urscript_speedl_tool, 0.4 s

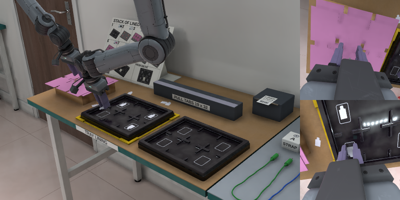R -232 677 1430, 21 96 19, 70 -1 -72, 19. L -368 626 1666, 22 94 26, 75 1 -66, 38. Base. Camera 732, -3 42 90, 100 7 0

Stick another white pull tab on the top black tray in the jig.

speedl(in_tool([-0.008, -0.005, 0.008, 0.01, 0.00, -0.02]), a=5) # right
rq_move(208) # right
speedl(in_tool([0.000, 0.000, 0.000, 0.00, 0.00, 0.00]), a=5) # left
rq_move(151) # left
set_base([0.000, 0.000, 0.000])
